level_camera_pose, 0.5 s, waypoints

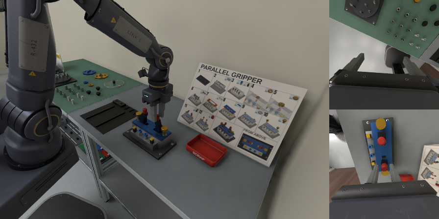R -14 360 524, -1 100 0, 65 0 76, 30. L -689 264 905, 0 100 0, 94 0 -35, 110. Base. Camera 494, 2 53 85, 100 -4 0
R497590381499600500565500576030 L328566476500600500594500465110 B500500500

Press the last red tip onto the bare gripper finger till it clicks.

R492575378499600500565500576030
